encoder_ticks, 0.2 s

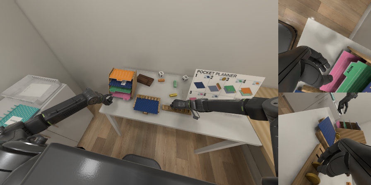R joints 87 38 -140 81 -158 -22 -155, 529 -171 841, 35 12 -93, -4 99 11, 3, tips 13 30 105, 21 46 106, 6 46 106, -9 34 56, -18 33 50. L joints 5 62 -28 112 47 -51 -165, 495 309 900, 88 -32 -35, 33 -13 94, 14, tips 13 -26 104, 20 -53 105, 5 -53 105, -9 -34 55, -18 -33 50. Torso joints 802. Base. Camera 128 16 1467, 61 13 -78, 20 -98 0
3036,2480,453,2966,249,1798,287,3,13,30,105,21,46,106,6,46,106,-9,34,56,-18,33,50,2109,2748,1734,3317,2586,1464,173,14,13,-26,104,20,-53,105,5,-53,105,-9,-34,55,-18,-33,50,802,0,0,2048

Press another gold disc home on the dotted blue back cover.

3045,2482,449,2975,248,1800,290,0,15,48,98,19,41,103,5,40,102,-9,34,53,-17,33,48,2109,2748,1734,3318,2586,1464,173,14,13,-26,105,20,-52,106,5,-53,105,-9,-34,55,-18,-33,50,802,0,0,2048
